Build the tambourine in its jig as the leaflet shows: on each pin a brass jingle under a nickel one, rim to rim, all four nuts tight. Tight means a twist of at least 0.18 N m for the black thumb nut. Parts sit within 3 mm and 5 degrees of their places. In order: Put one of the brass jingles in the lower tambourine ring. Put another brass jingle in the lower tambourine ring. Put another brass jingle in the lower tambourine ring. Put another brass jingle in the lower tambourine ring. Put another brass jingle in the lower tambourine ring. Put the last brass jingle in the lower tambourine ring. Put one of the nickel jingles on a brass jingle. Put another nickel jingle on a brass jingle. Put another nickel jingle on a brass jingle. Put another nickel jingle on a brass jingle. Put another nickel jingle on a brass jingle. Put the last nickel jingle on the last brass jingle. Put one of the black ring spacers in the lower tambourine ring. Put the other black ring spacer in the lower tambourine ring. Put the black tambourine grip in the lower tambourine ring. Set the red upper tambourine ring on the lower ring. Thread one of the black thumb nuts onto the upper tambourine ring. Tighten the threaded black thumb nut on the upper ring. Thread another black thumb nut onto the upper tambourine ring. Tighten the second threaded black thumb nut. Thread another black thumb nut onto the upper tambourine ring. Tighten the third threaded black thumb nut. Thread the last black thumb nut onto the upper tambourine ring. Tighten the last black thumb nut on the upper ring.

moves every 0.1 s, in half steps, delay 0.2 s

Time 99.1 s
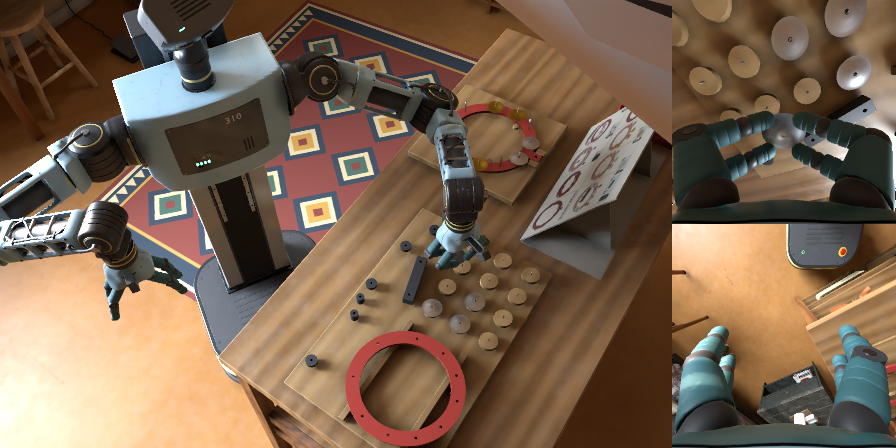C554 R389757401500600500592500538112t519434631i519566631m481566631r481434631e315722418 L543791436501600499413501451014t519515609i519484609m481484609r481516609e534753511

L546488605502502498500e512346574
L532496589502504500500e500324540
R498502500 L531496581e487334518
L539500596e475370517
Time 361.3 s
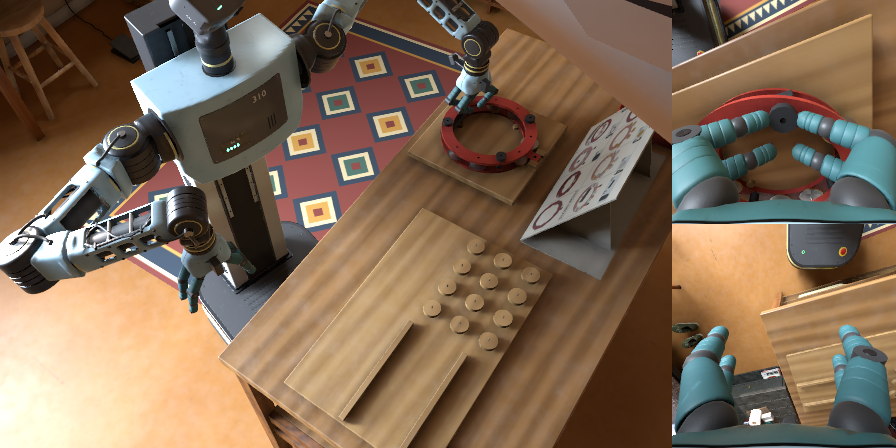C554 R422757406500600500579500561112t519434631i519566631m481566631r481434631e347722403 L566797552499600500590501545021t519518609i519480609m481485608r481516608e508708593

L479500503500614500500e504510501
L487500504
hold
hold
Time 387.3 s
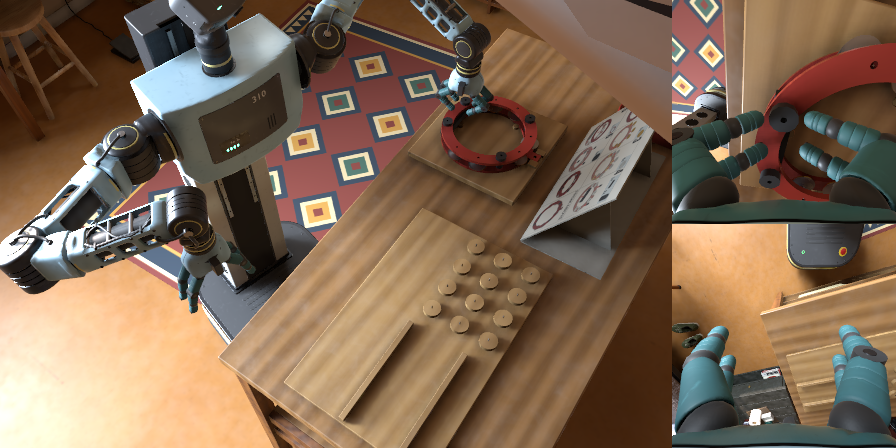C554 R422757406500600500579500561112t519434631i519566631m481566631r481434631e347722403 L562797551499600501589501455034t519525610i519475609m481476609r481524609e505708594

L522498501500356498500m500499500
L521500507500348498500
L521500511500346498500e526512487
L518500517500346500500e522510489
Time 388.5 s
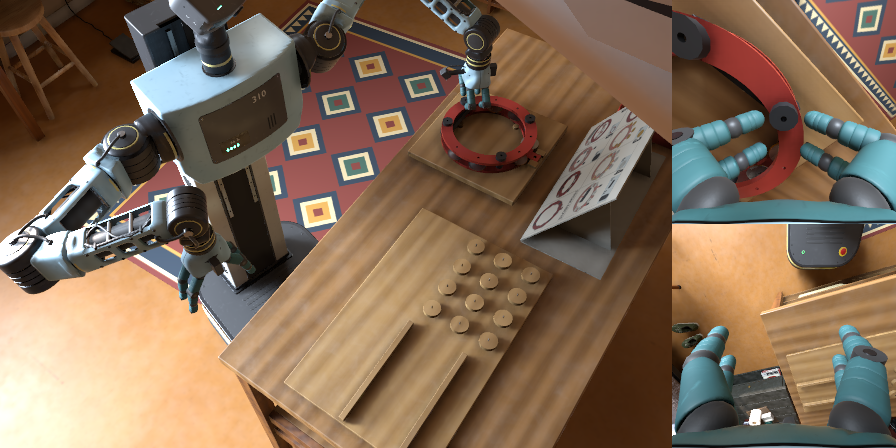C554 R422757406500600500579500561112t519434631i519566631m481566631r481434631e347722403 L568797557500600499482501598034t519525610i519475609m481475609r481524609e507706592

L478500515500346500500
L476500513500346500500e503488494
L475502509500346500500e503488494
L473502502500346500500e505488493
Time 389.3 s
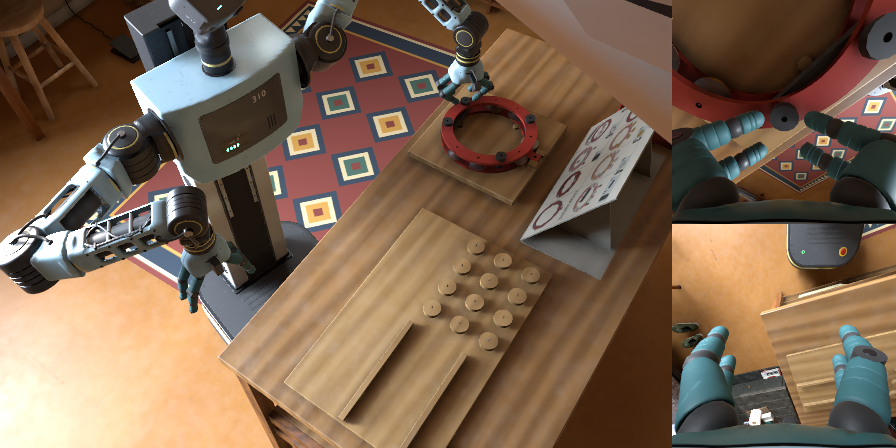C554 R422757406500600500579500561112t519434631i519566631m481566631r481434631e347722403 L563797560501600500404501474034t519525610i519475609m481475609r481524609e503700592

L482502481500346500500
L489504478500346500500
L493506479500354500500
L496506483500392500500
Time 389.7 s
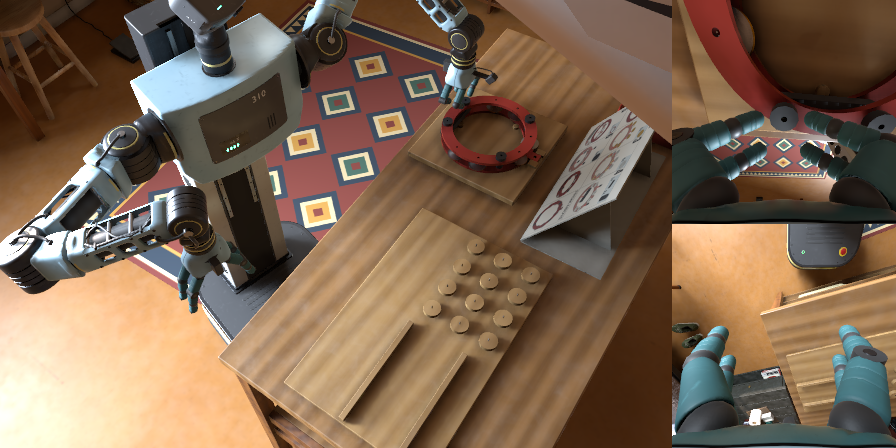C554 R422757406500600500579500561112t519434631i519566631m481566631r481434631e347722403 L560797558501600501454501411034t519525610i519475609m481475609r481524609e504696590

L497504492
hold
hold
hold
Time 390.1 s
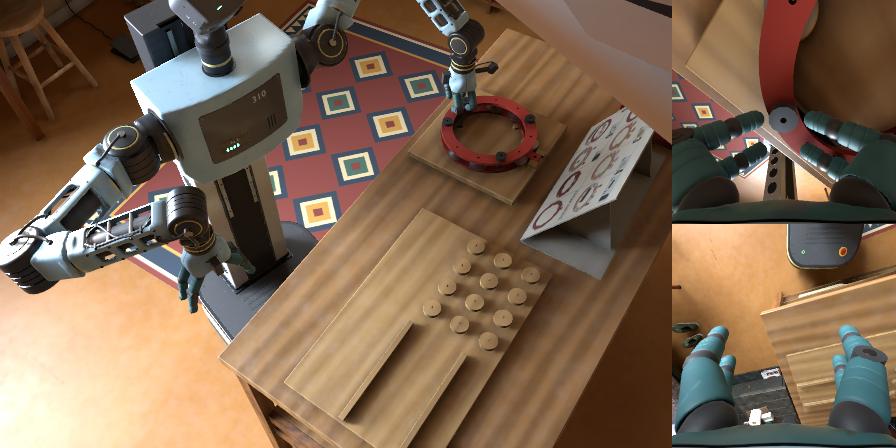C554 R422757406500600500579500561112t519434631i519566631m481566631r481434631e347722403 L559797555500600501517501402034t519525610i519475609m481475609r481524609e506695588

hold
Lt500495500i500505500m500505500r500495500
hold
Lm500505500r500495500
Lt500495500i500505500m500505500r500495500
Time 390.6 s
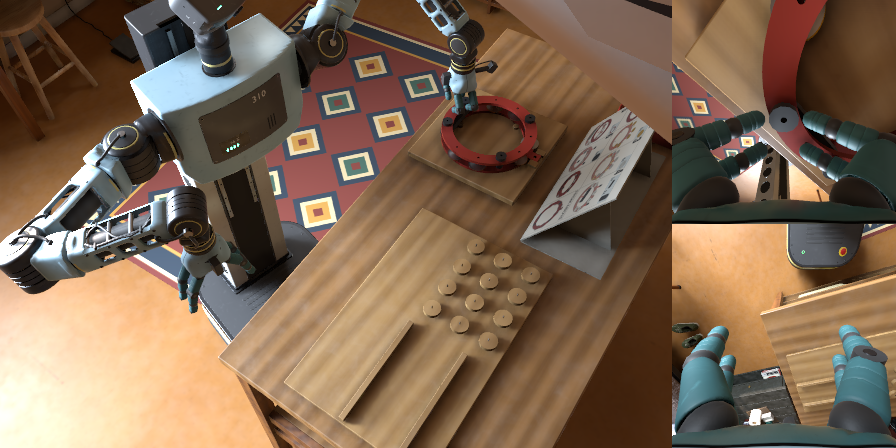C554 R422757406500600500579500561112t519434631i519566631m481566631r481434631e347722403 L559797555500600501521501402030t519523610i519477609m481477609r481522609e506695588

Lt500495500i500505500m500505500r500495500
Lt500499500i500501500m500505500r500495500
Li500500499m500505500r500495500
Lm500505500r500495500
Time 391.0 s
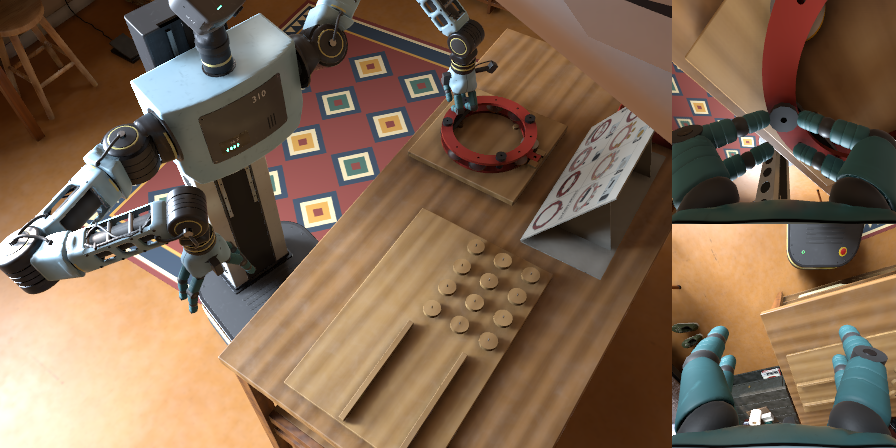C554 R422757406500600500579500561112t519434631i519566631m481566631r481434631e347722403 L559797555500600501521501402021t519518610i519481610m481483609r481516609e506695588

Lt500500499m500505500r500495500
Lm500505500r500495500
Lm500505500r500495500
Lm500505500r500495500
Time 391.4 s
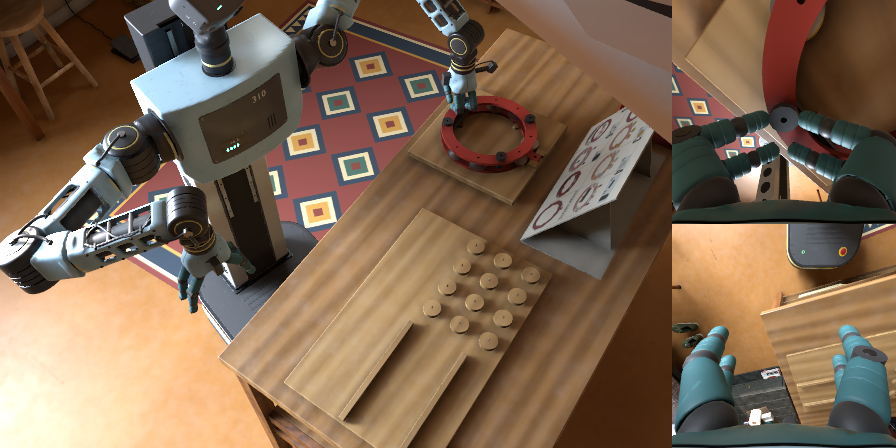C554 R422757406500600500579500561112t519434631i519566631m481566631r481434631e347722403 L559797555500600501521501402023t519519610i519480609m481489609r481511609e506695588

Lm500505500r500495500
Lt500495497i500508496m500506496r500494496
Lt500490493i500515490m500511489r500489489
Lt500487490i500519485m500516483r500485483
L497500504500506500500t500488491m500515485r500486485
L497500510500542500500t500488492i500518486r500485486
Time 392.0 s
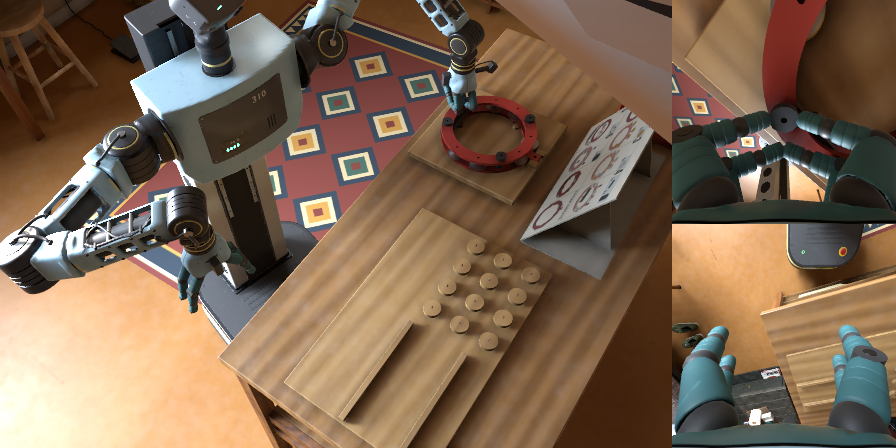C554 R422757406500600500579500561112t519434631i519566631m481566631r481434631e347722403 L559798555500600501521501402020t519518608i519482609m481494608r481505608e506695588

L498500516500584500500r500486487
L499498520500618500500
L503500523500636500500e500524512
L507500521498642500500
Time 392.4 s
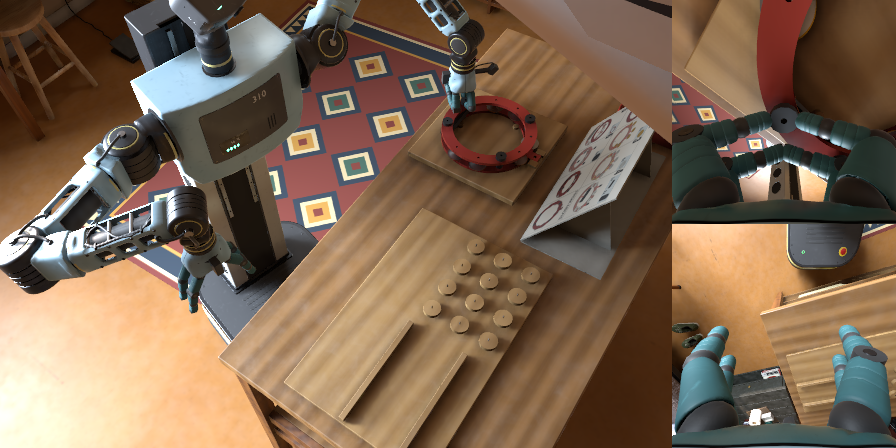C554 R422757406500600500579500561112t519434631i519566631m481566631r481434631e347722403 L559798556500600501504501400018t519517607i519482608m481495607r481504607e506695588

L511500520498644500500
L514500518500644500500
L516500514500644498500
L519500509500644498500
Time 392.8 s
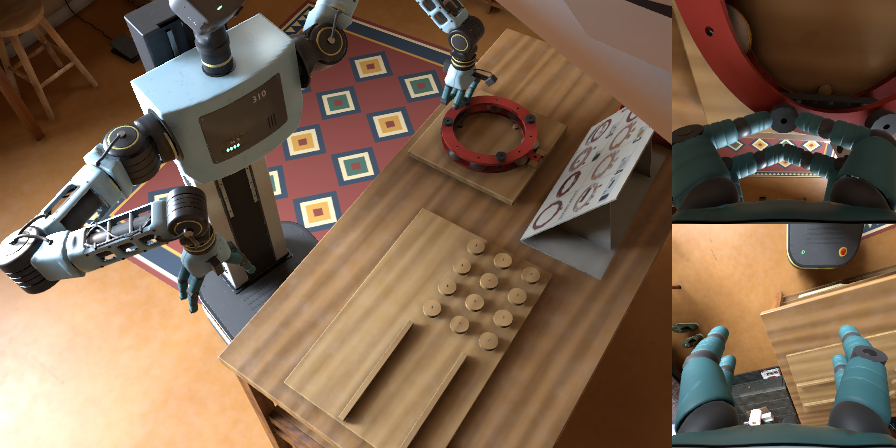C554 R422757406500600500579500561112t519434631i519566631m481566631r481434631e347722403 L560798559500600500436500423018t519517607i519482608m481495607r481504607e504698591

L519500507500644500500
L520500501500644500500
L521500497500644500500
L519500493500644500500
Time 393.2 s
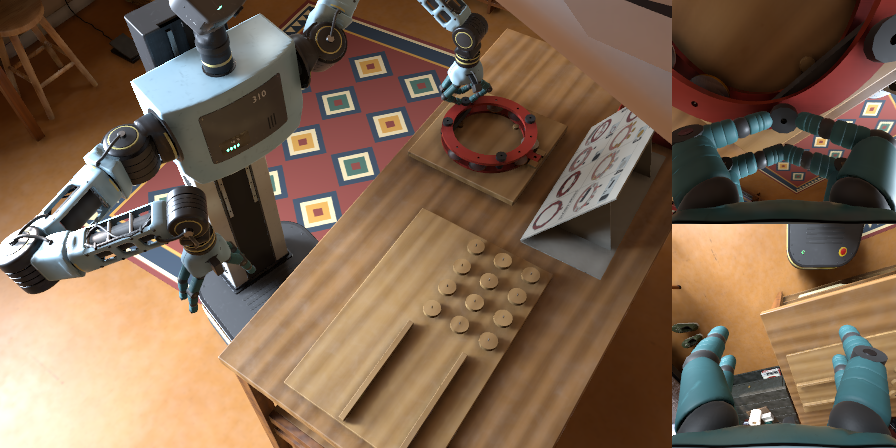C554 R422757406500600500579500561112t519434631i519566631m481566631r481434631e347722403 L563798560501600500400501490018t519517607i519482608m481495607r481504607e504700592

L516500490500638500500
L509500491500602500500
L505500495
hold
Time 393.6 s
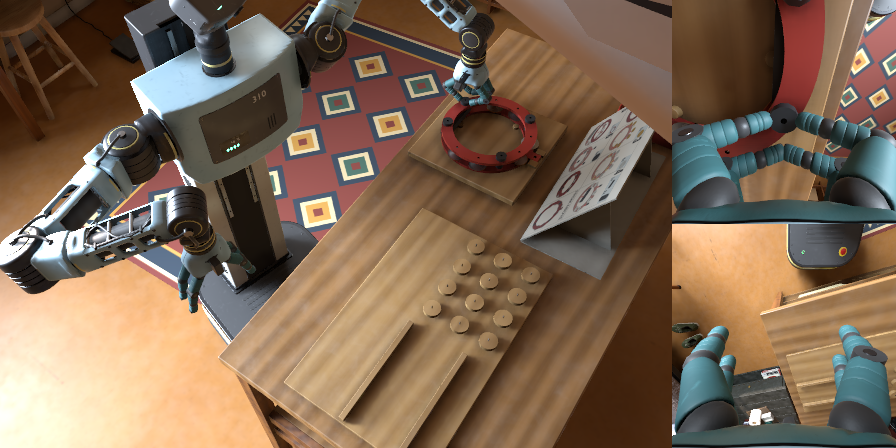C554 R422757406500600500579500561112t519434631i519566631m481566631r481434631e347722403 L567798559500600499422501562018t519517607i519482608m481495607r481504607e506704592

hold
hold
hold
hold
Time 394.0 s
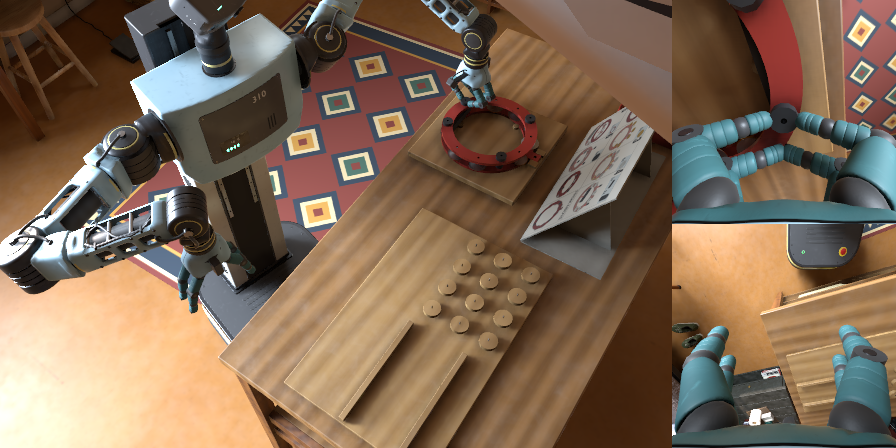C554 R422757406500600500579500561112t519434631i519566631m481566631r481434631e347722403 L568798559500600499440501580018t519517607i519482608m481495607r481504607e507704592

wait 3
L501500496500536500500e517518496
L501500490500574500500
L502500486500604500500
L502500484500616500500
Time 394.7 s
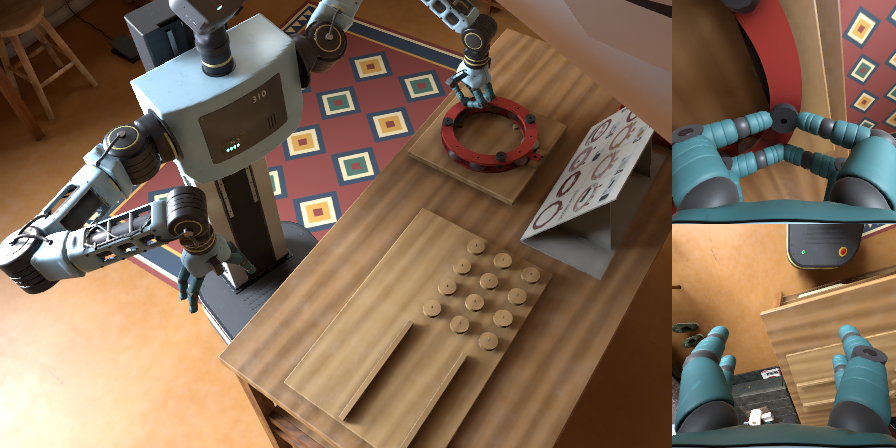C554 R422757406500600500579500561112t519434631i519566631m481566631r481434631e347722403 L568798558500600499446501584018t519517607i519482608m481495607r481504607e507705592

L498500482500618500500
L497500481500620500500
L492500483500620500500
L490500484500614500500
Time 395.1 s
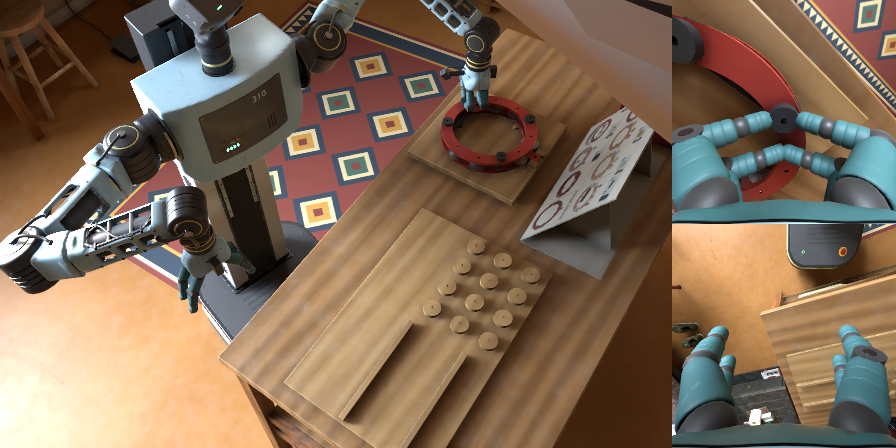C554 R422757406500600500579500561112t519434631i519566631m481566631r481434631e347722403 L569798556500600499504501600018t519517607i519482608m481495607r481504607e508707592

L491500489500584500500
L493500495500550500500
hold
hold
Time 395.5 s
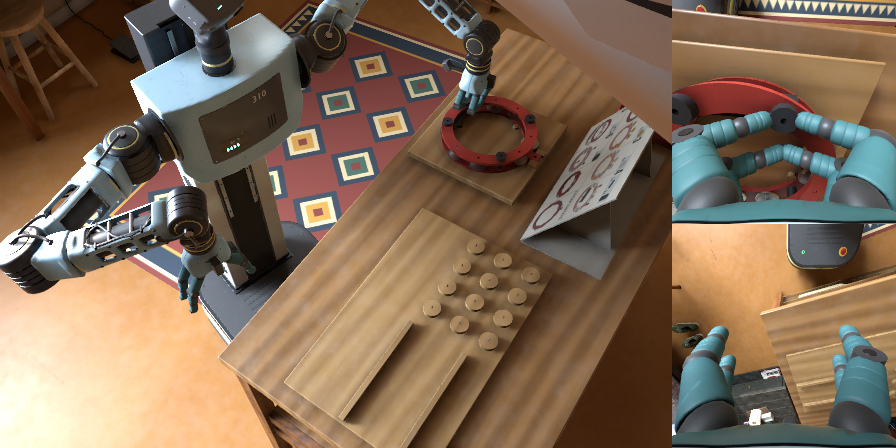C554 R422757406500600500579500561112t519434631i519566631m481566631r481434631e347722403 L568798553499600500557501582018t519517607i519482608m481495607r481504607e509707592

L498500502t500489493i500519485
hold
L498500502500504500500
L494500499500530500500
L491500495500558500500e513516496
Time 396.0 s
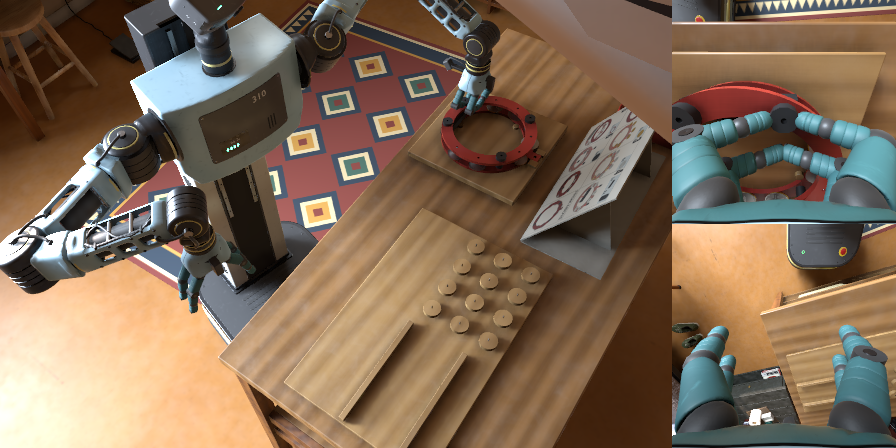C554 R422757406500600500579500561112t519434631i519566631m481566631r481434631e347722403 L568798553499600500561501579018t519517607i519483608m481495607r481504607e509708592

L487500492500582500500
L485500494500592500500
L483500494500598500500
L482500496500594500500
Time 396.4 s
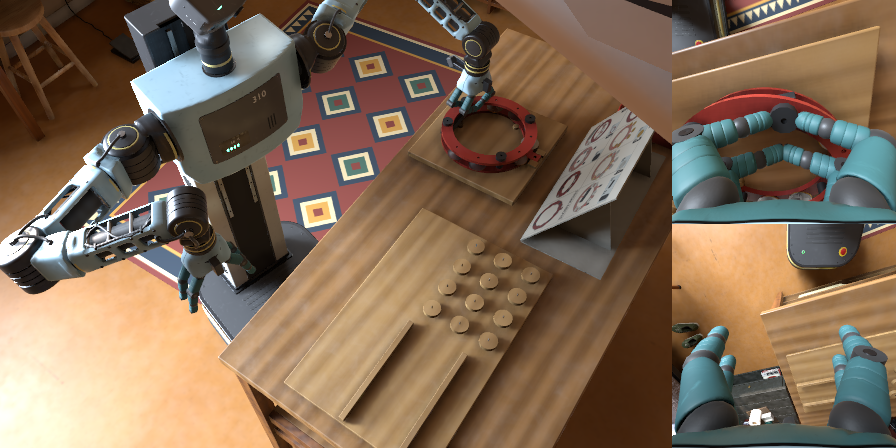C554 R422757406500600500579500561112t519434631i519566631m481566631r481434631e347722403 L567798552499600500581501558018t519517608i519483608m481495607r481504607e508708592

L486500498498570500500
hold
hold
hold
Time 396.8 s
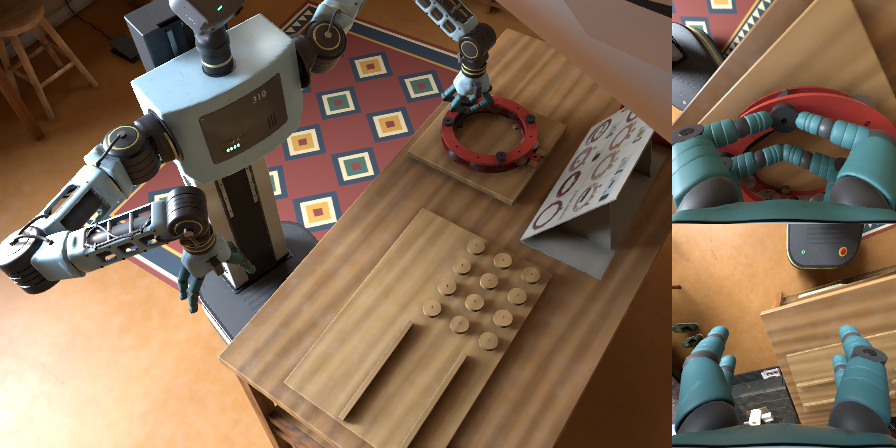C554 R422757406500600500579500561112t519434631i519566631m481566631r481434631e347722403 L565798551499600500599501516018t519517608i519483608m481495607r481504607e508708593

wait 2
Lt500491495i500515489m500511490r500489490
Lt500497499i500505497m500504497r500496497
Lt500501500i500499500m500499500r500501500
Lt500503500i500497500m500497500r500503500
Lt500504500i500495500m500495500r500505500
Lt500508503i500492503m500484501r500517501
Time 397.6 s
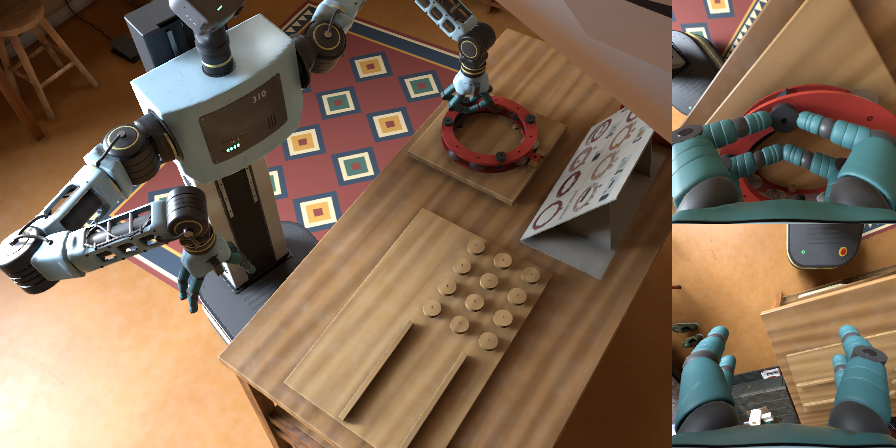C554 R422757406500600500579500561112t519434631i519566631m481566631r481434631e347722403 L564798551499600500599501512021t519519608i519482608m481494607r481506607e507708593

Lt500507503m500484501
Lt500503500i500498500m500488501r500513501
Lm500494501
Lt500499499i500501499r500503501
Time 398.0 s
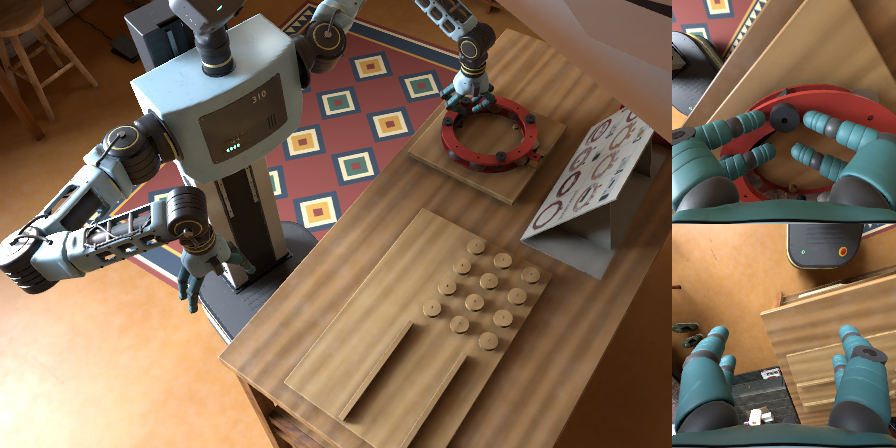C554 R422757406500600500579500561112t519434631i519566631m481566631r481434631e347722403 L564798551499600500599501512034t519525610i519475610m481481609r481518609e507708593

hold
hold
L498470502t500503503i500497503m500496503r500504503
L497440504500496498500
L496418516500482498500
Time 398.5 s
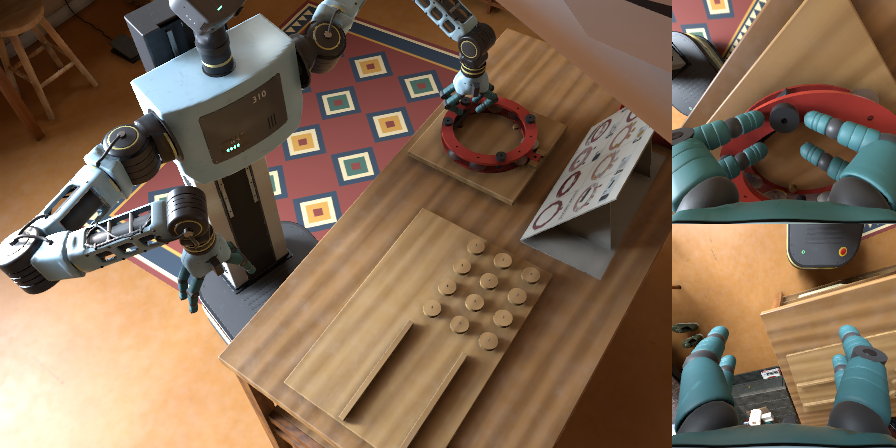C554 R422757406500600500579500561112t519434631i519566631m481566631r481434631e347722403 L564798551499600500599501512034t519525609i519475610m481476609r481525610e507708593

L494416531500468500500r500501501
L491422551500456500500
L491432567500450502500
L491440578500448502500e468488510
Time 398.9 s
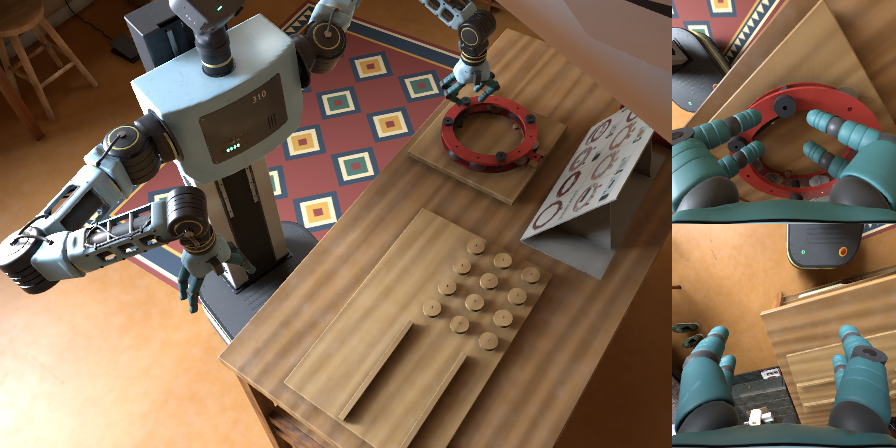C554 R422757406500600500579500561112t519434631i519566631m481566631r481434631e347722403 L564788553500600500598500519039t519528612i519472612m481472612r481528612e503706595

L491446583500448502500e471490508
L490450585500448500500e473492506
L488454587502448500500
L488456585502450500500
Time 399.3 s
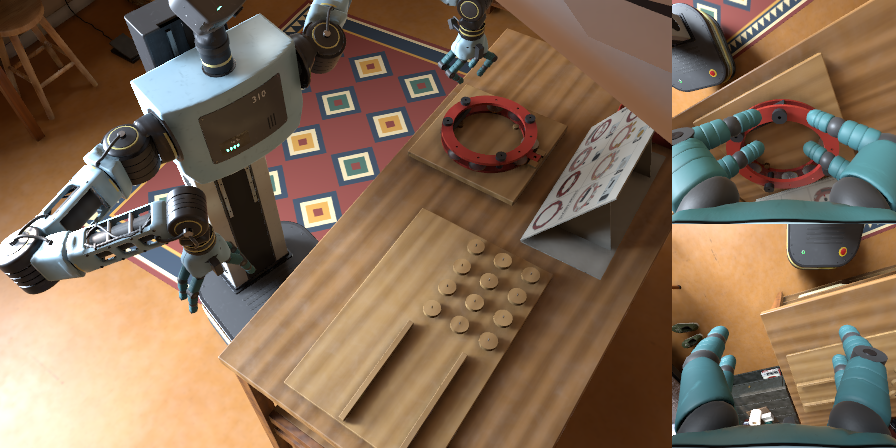C554 R422757406500600500579500561112t519434631i519566631m481566631r481434631e347722403 L563777563499600499589501545040t519528612i519472612m481472612r481528612e494703597

L489458579502454500500
L492470557500466500500
hold
hold
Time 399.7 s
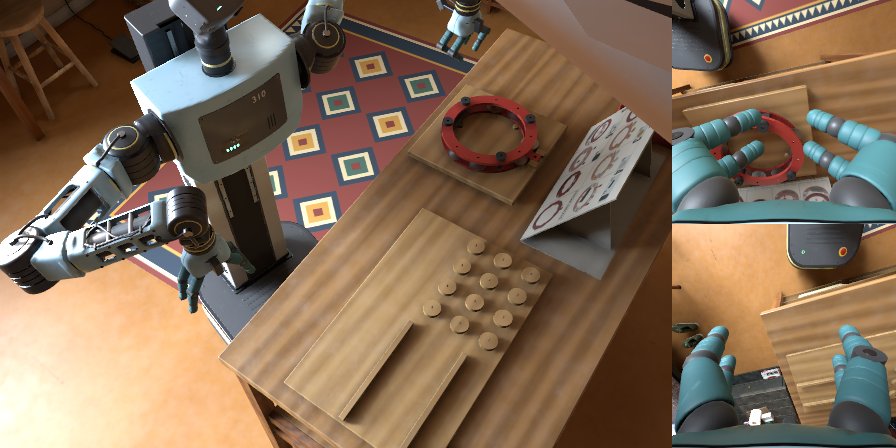C554 R422757406500600500579500561112t519434631i519566631m481566631r481434631e347722403 L562770577499600500574501567040t519528612i519472612m481472612r481528612e487701598

hold
hold
hold
hold
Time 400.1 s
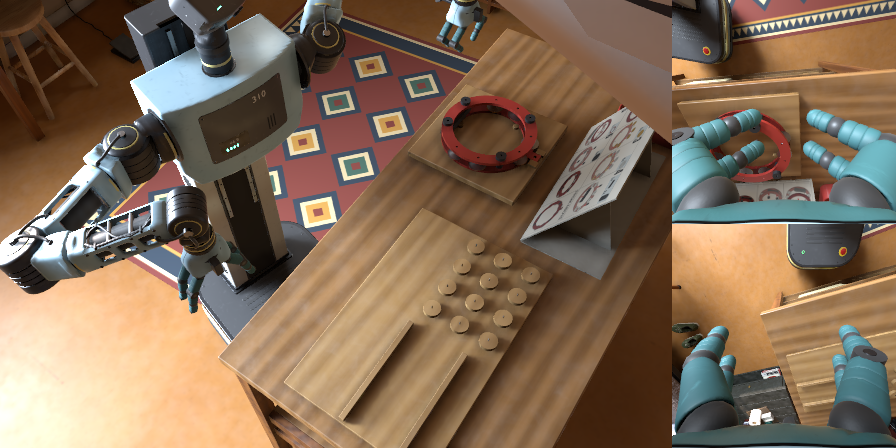C554 R422757406500600500579500561112t519434631i519566631m481566631r481434631e347722403 L561768580499600499568501573040t519528612i519472612m481472612r481528612e486700598

hold
hold
hold
hold
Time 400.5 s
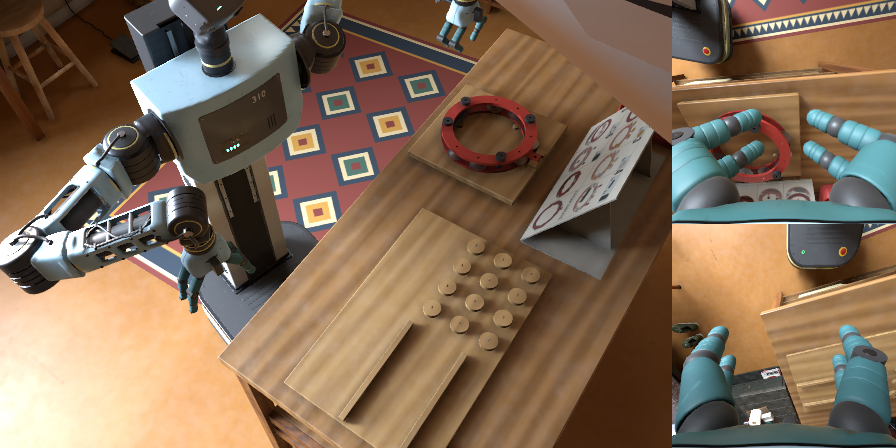C554 R422757406500600500579500561112t519434631i519566631m481566631r481434631e347722403 L561768580499600499568501573040t519528612i519472612m481472612r481528612e486700598

hold
hold
hold
hold
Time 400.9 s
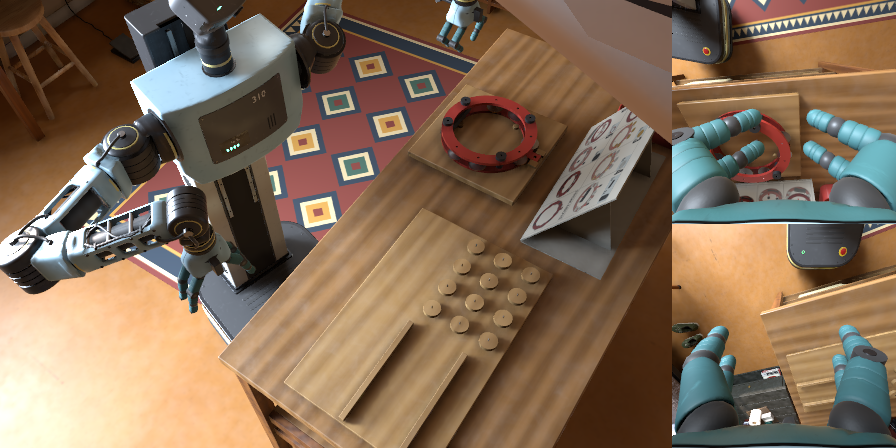C554 R422757406500600500579500561112t519434631i519566631m481566631r481434631e347722403 L561768580499600499568501573040t519528612i519472612m481472612r481528612e486700598

done
